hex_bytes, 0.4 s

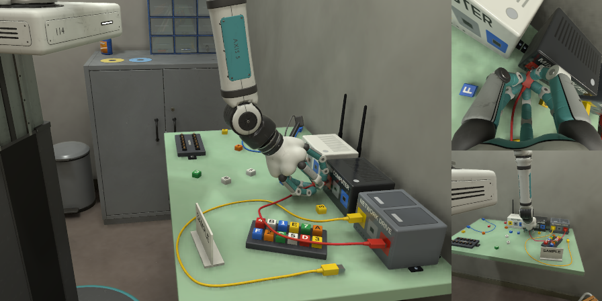R 216 437 845, 71 70 14, -5 24 -97, 14, tips 0 -15 145, 22 -6 145, 8 11 145, -9 12 145, -15 -5 145. Base. Camera 472, 0 39 92, 100 -1 0

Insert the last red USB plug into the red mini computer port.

8297EF82A8098317F8FF0800800800800800800800800800800800800800800800800800800
